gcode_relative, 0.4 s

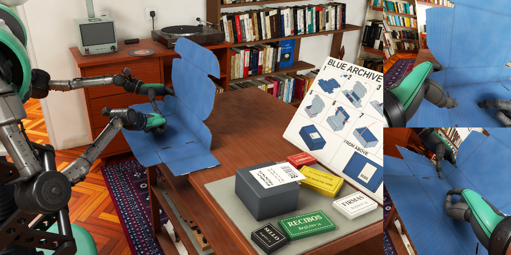R 504 -10 720, 27 17 -95, 81 49 32, 0, tips 33 78 94, 29 110 121, 5 40 64, -10 38 59, -22 37 54. L 604 116 771, 24 -72 -65, -96 -8 -27, 76, tips 15 -1 124, 21 -93 125, 4 -92 125, -12 -93 121, -28 -93 108. Base. Camera 188 -1024 1298, 37 81 -46, 91 -42 -2

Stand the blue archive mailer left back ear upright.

T2 G91 G1 X0.6 Y0.2 Z-15.7 A-0.5 B-5.6 C0.1 S75.5
T2 M100 (little) 0.2 -0.7 -0.9
